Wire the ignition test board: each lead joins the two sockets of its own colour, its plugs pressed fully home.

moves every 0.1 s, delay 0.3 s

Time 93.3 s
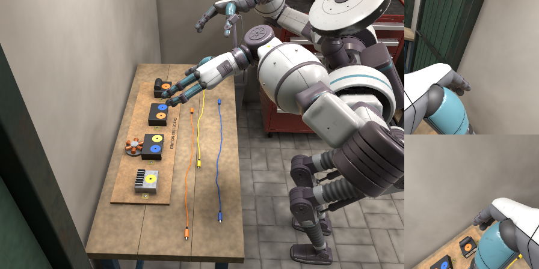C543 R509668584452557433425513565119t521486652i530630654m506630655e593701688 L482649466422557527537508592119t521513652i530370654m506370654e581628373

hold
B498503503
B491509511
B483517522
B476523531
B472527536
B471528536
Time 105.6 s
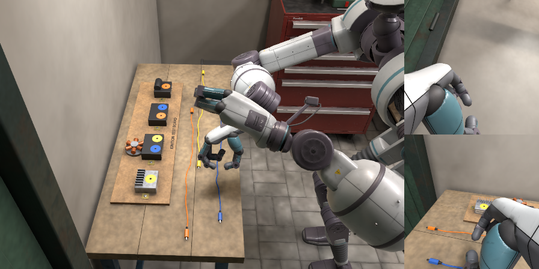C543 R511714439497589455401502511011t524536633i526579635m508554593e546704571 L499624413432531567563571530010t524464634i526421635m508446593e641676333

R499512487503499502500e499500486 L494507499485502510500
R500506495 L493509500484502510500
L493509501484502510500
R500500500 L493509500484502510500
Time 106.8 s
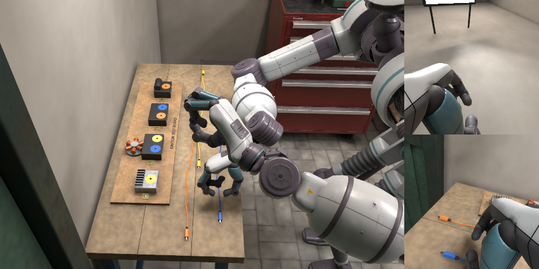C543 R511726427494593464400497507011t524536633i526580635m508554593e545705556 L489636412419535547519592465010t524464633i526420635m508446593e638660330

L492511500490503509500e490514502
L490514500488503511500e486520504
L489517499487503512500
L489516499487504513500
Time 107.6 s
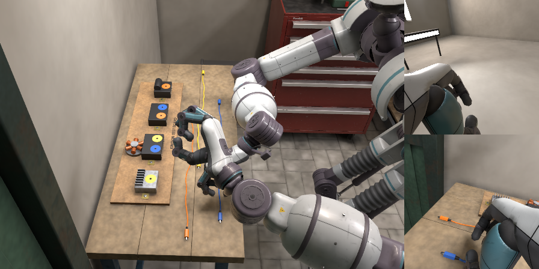C543 R511726427494593464400497507011t524536633i526580635m508554593e545705556 L480647411413521544486575435010t524464633i526420635m508446593e628668333

L488517499489504513500
L488517499489505514500
L487518498489505514500
L486518498490505514500
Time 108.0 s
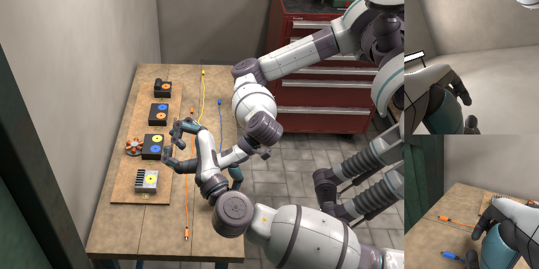C543 R511726427494593464400497507011t524536633i526580635m508554593e545705556 L475654411412512546468558425010t524464633i526420635m508446593e620676336

L486520499490505514500
L486519499491505515500
L486519498491506515500
L485520498492506515500
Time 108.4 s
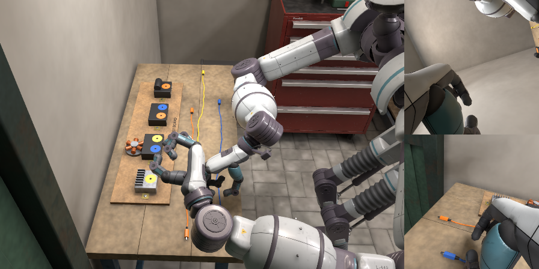C543 R511726427494593464400497507011t524536633i526580635m508554593e545705556 L470661410415500552452536420010t524464633i526420635m508446593e611684341

L486518499493505514500
L488516499494505512500
L491511499495504509500
L494506500497502506500
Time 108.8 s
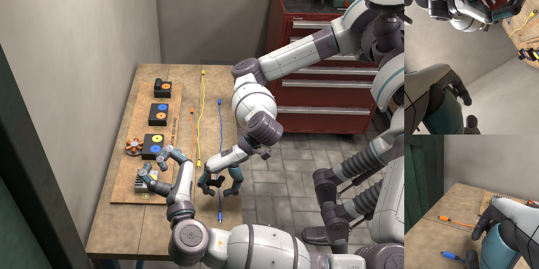C543 R511726427494593464400497507011t524536633i526580635m508554593e545705556 L464670410421488560439513422010t524464633i526420635m508446593e600692348

L498503500
hold
hold
hold
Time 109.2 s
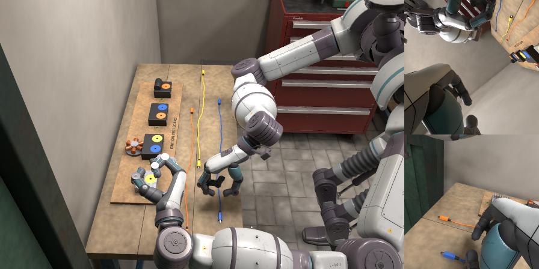C543 R511726427494593464400497507011t524536633i526580635m508554593e545705556 L461674410426482565434500425010t524464633i526420635m508446593e593695354

R500505495500499500500
R500512489
R500520482500499500500
R500525478500498500500
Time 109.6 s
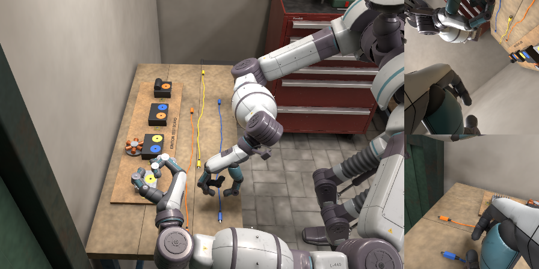C543 R511726427494593464400497507011t524536633i526580635m508554593e545705556 L461674410426482565434501425010t524464633i526420635m508446593e593695354

R500524481e504506486
R499519488
R499514495
R501511498
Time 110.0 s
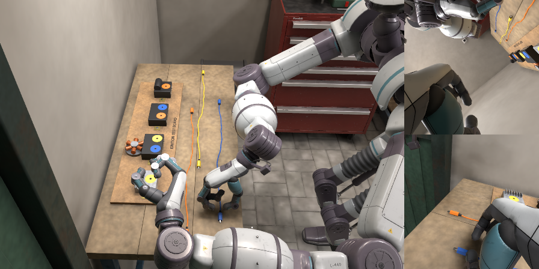C543 R511735419496593464400497504011t524536633i526580635m508554593e547708551 L461674410426482565434501425010t524464633i526420635m508446593e593695354

R501508499
R500507499
R499507499t500499502
Rt500498502 L498501499
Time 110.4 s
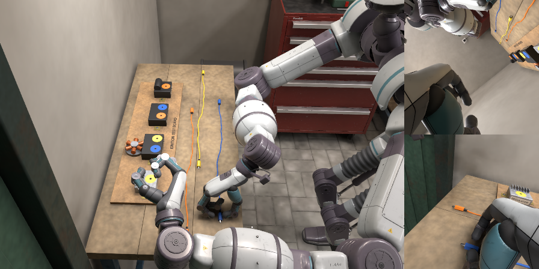C543 R511740416495593464400497504010t524537632i526580635m508554593e548710548 L461674410426482565434501425010t524464633i526420635m508446593e593695354

hold
Rt499498503i499501500
Rt500499502i500499500
Rt500503502i501495500
hold
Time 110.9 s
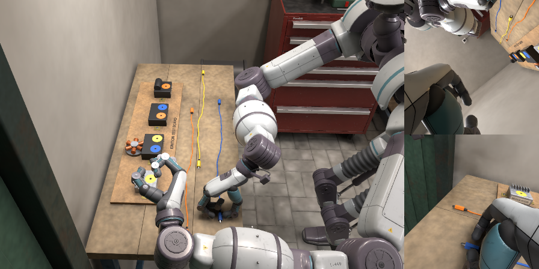C543 R511740416496593464400497504010t524537632i526580635m508554593e549710548 L461674410426482565434501425010t524464633i526420635m508446593e593695354

Ri500495500
Ri500495500
R498507500t499502501i500495500
Ri500495500
Rt499503501i500495500
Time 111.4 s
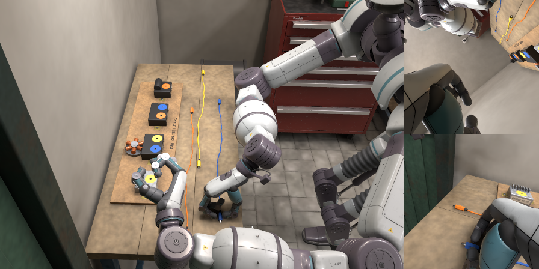C543 R511740416496593464400497504005t525540632i527575635m508554593e549710548 L461674410426482565434501425010t524464633i526420635m508446593e593695354

Rt499499501i500499500
Rt500502500i501497498m500500498
Rm500500497
Rt500503500
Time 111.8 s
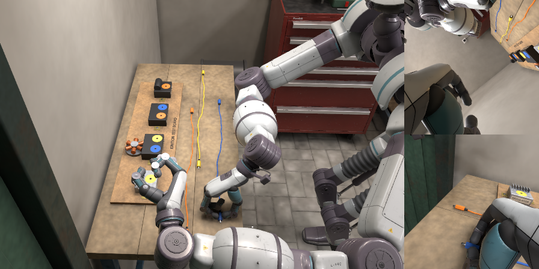C543 R511740416496593464400497504000t525541632i527569636m508554593e549710548 L461674410426482565434501425010t524464633i526420635m508446593e593695354

Ri500497499m500500498
hold
Rm500500499
hold
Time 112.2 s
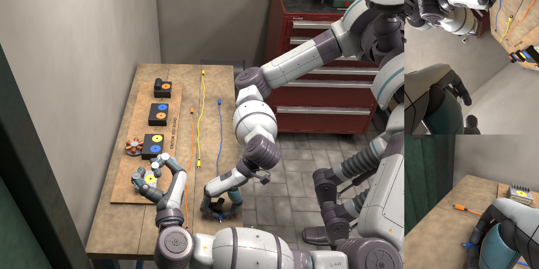C543 R511741416496593464400497504000t525541631i528568635m509554591e549710548 L461674410426482565434501425010t524464633i526420635m508446593e593695354

R498504500m500500499
R498502500
R499497500t499504500
R499491500501500501500m500500499e496493500
R500484500502498502500t500504499e493488499
R501480500503496504500t501505499i501496499m500500498e492485498
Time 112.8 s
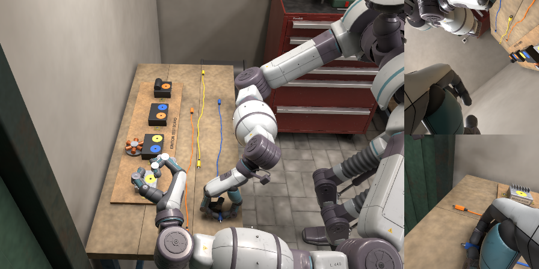C543 R511740416496593464400497504000t525541632i527568635m509554589e549710548 L461674410426482565434501425010t524464633i526420635m508446593e593695354

R501477499505494506500t501505498m500500496e490481498
R501476499507492509500i501495498e488477498
R498477503509491510500t500505498m500500496e487475501
R496479507510490511500m500500496e487474506
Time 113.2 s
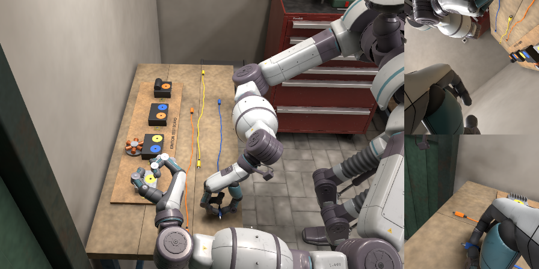C543 R511733416493594467400492500000t525543633i528568636m509555587e546706548 L461674410426482565434501425010t524464633i526420635m508446593e593695354

R492483512510490511500e488474513
R488487517509489511500m500501497e490476518
R486490520509489511500e491477523
R485492523510489512500m500501498e492478525
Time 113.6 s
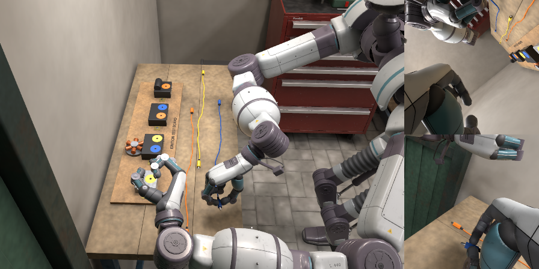C543 R509724419481596479404478484000t525543633i528568636m509555582e541695548 L461674410426482565434501425010t524464633i526420635m508446593e593695354

R485492523510489512500e493478526
R485492523509489511500e495478526
R485493523509490511500e496477527
R484493523510490511500
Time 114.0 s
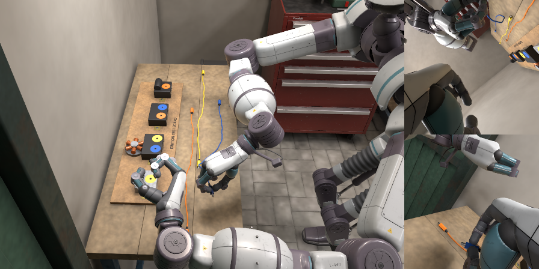C543 R503719428467594489413465464000t525543633i528568636m509556579e537685558 L461674410426482565434501425010t524464633i526420635m508446593e593695354

R484493523510489511500
R485493523510489511500
R484493524509489512500t501506498e500477528
R484493524509489512500t501505498 L500500501
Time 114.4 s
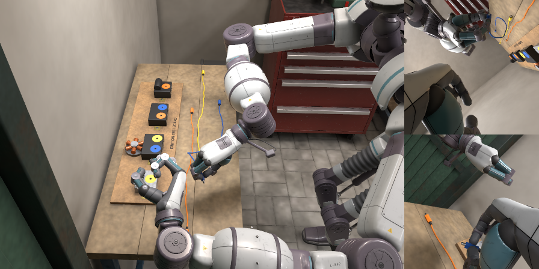C543 R495715438452588496427458445000t525543633i528568636m509556578e535675569 L461674410426482565434501425010t524464633i526420635m508446593e593695354

R484493524510489511500t501506498 L501501505
R485493524510490511500t500505498 L501503510500501501500
R485493523509490511500e505480526 L502506519501503501500
R484494523509489511500e506479526 L502508528501504502500
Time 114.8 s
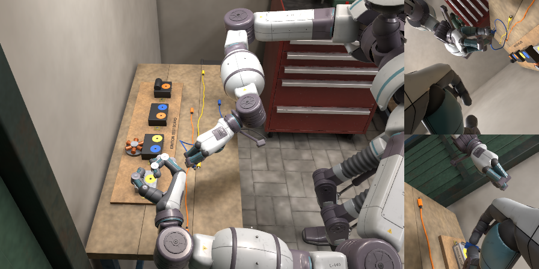C543 R488712449437578500446456428000t525543633i528568636m509556578e535666582 L461674410426482565434501425010t524464633i526420635m508446593e593695354

R483493525510489512500e508482528 L502510535502504502500
R484493525510489512500e509484528 L503511539502504502500
R484493525510489511500t501506497i501494497e509483525 L503510537502504502500
R484493524509489511500i501495498e510484525 L503509532502504502500
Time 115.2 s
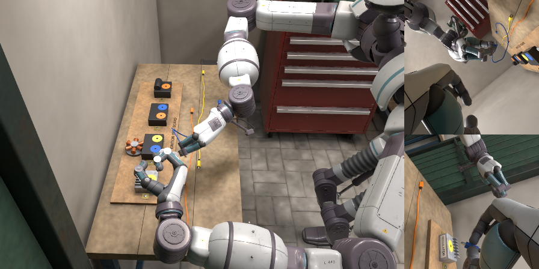C543 R481708459424565499466460415000t525543633i528568636m509556578e537657593 L462677420429480567431500428010t524464633i526420635m508446593e591698356

R484494524509489511500i501494497e511485525 L502507522501503501500
R483494524510490511500e511488524 L501504514501502501500
R482495523510490511500t500505498i500495498e510491520 L501502506
R481499520509489511500e509494517
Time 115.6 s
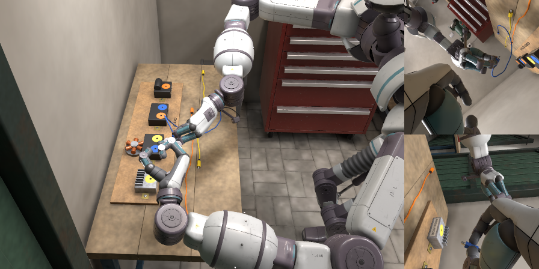C543 R473704470414551495488470405000t525543633i528568636m509556578e542650604 L463681435434476571427500432010t524464633i526420635m508446593e588704362

R479505514509489512500t500506497i501494497
R477514507509490511500i501495497
R477521501508491510500
R479522497507492508500t501505498
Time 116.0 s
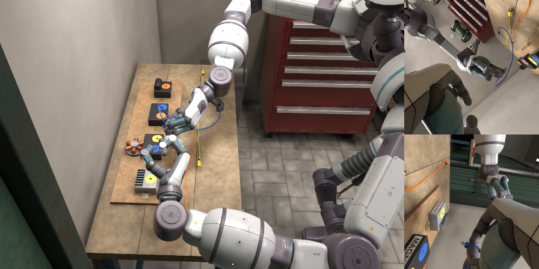C543 R465702479408537487507484402000t525543633i527568636m509556578e546646613 L464681438435475571426500432010t524464633i526420635m508446593e588705363

R486520497505495505500t501505497
R492514498502497503500
R497509499501499502500
R499505500t500505498i501496498
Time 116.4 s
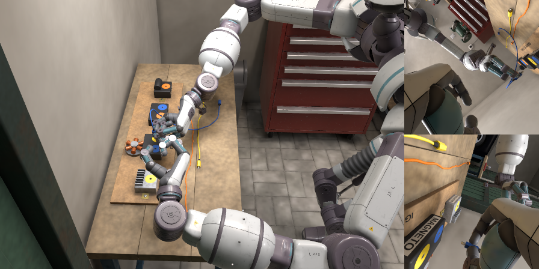C543 R456711479406526479521498402000t525543633i527568636m509556578e546654613 L463682438435475571426500432010t524464633i526420635m508446593e588705363

hold
hold
hold
hold
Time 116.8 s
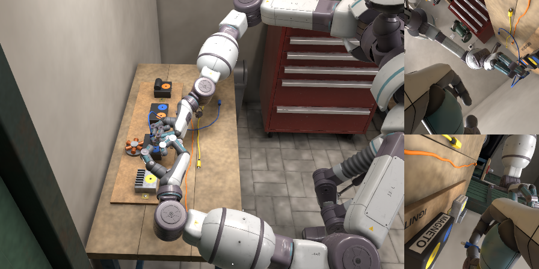C543 R454714479405524478523500403000t525543633i528567636m509556578e546660612 L464682438435475571426500433010t524464633i526420635m508446593e588705363

R502502500 L498497503498500498500
R503505500 L496494506496500497500
R504508500499500499500 L494490510494499495500
R505510500e502508502 L492489512493499493500
R504509501e501508500 L493490510494499494500
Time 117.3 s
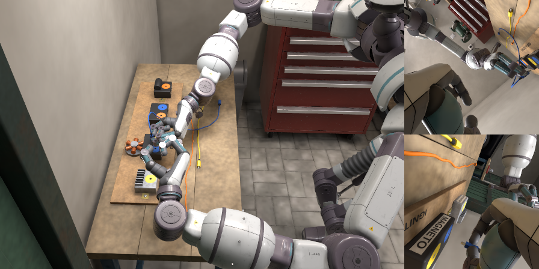C543 R455714479406524478523500403000t525543633i528568636m509556578e546660612 L463681438434476572426500432010t524464633i526420635m508446593e587705363

R502509500e501507500 L495493507495499496500
R500507500e501506500 L498496504
R500504500e501505500
R500502500e500504499
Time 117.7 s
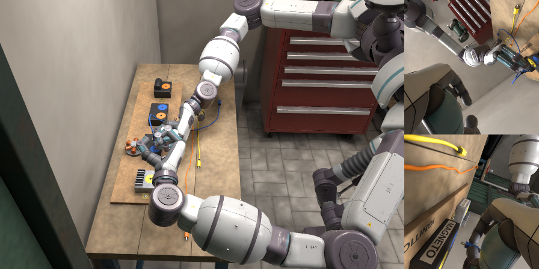C543 R456718479406525478523499403000t525543633i528568636m509556578e547663613 L460678443432488572427500432010t524464633i526420635m508446593e583699362

Re500501500
hold
hold
Rt501507497i501494497
